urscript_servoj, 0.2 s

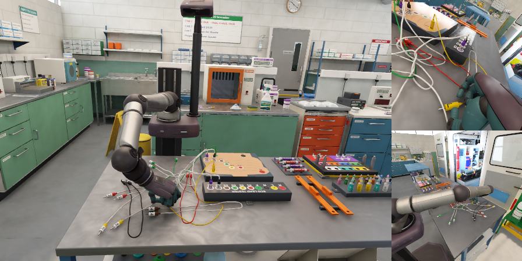R joints 22 83 49 33 -11 86 -90, 665 13 7, -21 3 -98, -1 100 4, 11, tips 18 28 106, 18 66 108, 7 44 74, -10 40 66, -21 39 59. Torso joints 700. Base. Camera 1384 43 506, -95 9 -30, 7 100 5
servoj([0.3780, 1.4548, 0.8507, 0.5789, -0.1902, 1.4984, -1.5734])
rq_move(225)
set_thumb([0.018, 0.028, 0.106])
set_index([0.018, 0.066, 0.108])
set_middle([0.007, 0.044, 0.074])
set_ring([-0.010, 0.040, 0.066])
set_little([-0.021, 0.039, 0.059])
set_torso([0.700])
set_base([0.000, 0.000, 0.0000])

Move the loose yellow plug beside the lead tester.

servoj([0.3876, 1.4675, 0.8460, 0.5952, -0.1925, 1.4776, -1.5868])
set_index([0.018, 0.065, 0.108])
